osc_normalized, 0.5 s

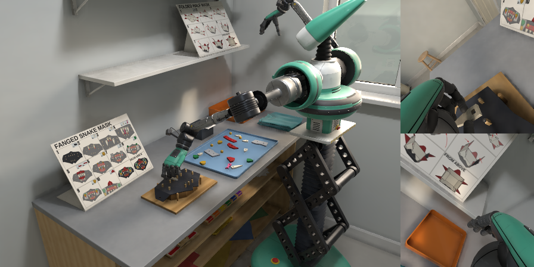R 508 -333 570, 0 0 -100, 99 10 0, 96, tips 15 -12 123, 21 106 124, 4 106 125, -13 107 122, -28 104 102. L 325 629 81, -1 5 -100, 13 -99 -5, 5, tips 18 -33 106, 18 -60 107, 6 -45 63, -11 -43 56, -22 -42 51. Base. Camera -637 1414 827, 65 -65 -40, -71 -70 -2

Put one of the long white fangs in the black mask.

[0.000, 0.000, 0.000, 0.000, 0.000, 0.000, -1.00, 0.000, 0.000, 0.000, 0.000, 0.000, 0.000, 0.000, 0.000, 0.000, 0.000, 0.000, 0.000, 0.000, 0.000, 0.000, 0.017, -0.037, -0.015, 0.020, 0.020, 0.002, 1.00, 0.000, 0.000, 0.000, 0.000, 0.000, 0.000, 0.000, 0.000, 0.000, 0.000, 0.000, 0.000, 0.000, 0.000, 0.000, 0.000, 0.000, 0.000]
